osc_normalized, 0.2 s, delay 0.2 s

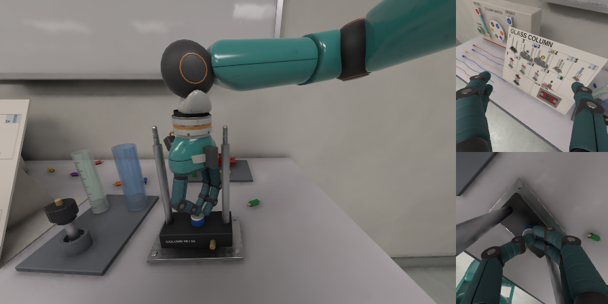R 397 -176 851, 1 1 -100, 21 -98 0, 0, tips 0 -4 140, 12 9 146, -12 9 146. L 581 293 1102, 83 -14 -53, -17 -98 -1, 126, tips 0 75 145, 12 -74 147, -12 -74 147. Base. Head -41 21. Camera 177 -60 1059, 71 -61 -36, -65 -76 0

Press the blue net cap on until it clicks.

[-0.006, 0.042, 0.205, 0.000, 0.000, 0.000, 0.44, 0.000, -0.018, 0.001, 0.000, 0.018, 0.001, 0.000, 0.020, 0.002, 0.000, 0.000, 0.000, 0.000, 0.000, 0.000, -1.00, 0.000, 0.000, 0.000, 0.000, 0.000, 0.000, 0.000, 0.000, 0.000, 0.000, 0.000, 0.000, 0.000, 0.000]
